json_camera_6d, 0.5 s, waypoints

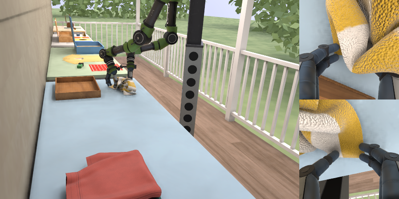R -154 -148 2086, -4 94 34, -13 -34 93, 38, tips 0 -28 145, 12 27 147, -12 27 147. L -283 -110 1967, -4 94 34, 73 26 -63, 38, tips 0 28 145, 12 -27 146, -12 -27 146. Base. Camera 598, 4 -94 -34
{"right": {"position": [-0.154, -0.148, 2.086], "rotation": [-0.991, 0.005, -0.134, -0.127, -0.341, 0.931], "gripper": 0.038, "thumb": [0.000, -0.028, 0.145], "index": [0.012, 0.027, 0.147], "middle": [-0.012, 0.027, 0.147]}, "left": {"position": [-0.283, -0.110, 1.967], "rotation": [0.677, -0.220, 0.702, 0.735, 0.258, -0.627], "gripper": 0.038, "thumb": [0.000, 0.028, 0.145], "index": [0.012, -0.027, 0.146], "middle": [-0.012, -0.027, 0.146]}, "base": [0.000, 0.000, 0.000]}

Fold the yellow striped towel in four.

{"right": {"position": [-0.154, -0.144, 2.088], "rotation": [-0.991, 0.005, -0.134, -0.128, -0.341, 0.931], "gripper": 0.039, "thumb": [0.000, -0.028, 0.146], "index": [0.012, 0.027, 0.147], "middle": [-0.012, 0.027, 0.147]}, "left": {"position": [-0.283, -0.104, 1.971], "rotation": [0.677, -0.221, 0.702, 0.734, 0.259, -0.627], "gripper": 0.038, "thumb": [0.000, 0.028, 0.145], "index": [0.012, -0.027, 0.146], "middle": [-0.012, -0.028, 0.146]}, "base": [0.000, 0.000, 0.000]}
